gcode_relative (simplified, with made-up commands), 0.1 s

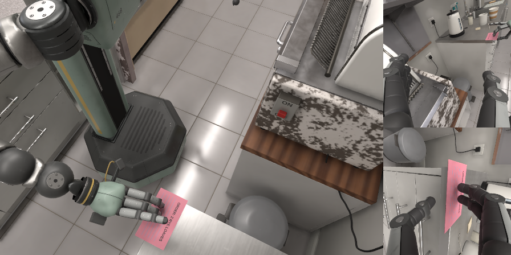R 394 -509 909, 83 8 -55, 55 6 83, 39, tips 0 -31 145, 23 27 146, 0 27 146, -23 102 129. L 498 85 1139, 47 -84 -25, -85 -37 -37, 126, tips 0 76 145, 23 -74 147, 0 -74 147, -23 -74 147. Camera 533 -627 1628, -15 46 -88, 95 32 1

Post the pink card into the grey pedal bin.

T1 G91 G1 X0.0 Y0.7 Z0.5 A0.5 B-2.8 C0.2 S31.4
T1 M100 (thumb) 0.0 1.1 0.0
T1 M100 (index) 0.0 -1.5 0.0
T1 M100 (middle) 0.0 -1.5 0.0
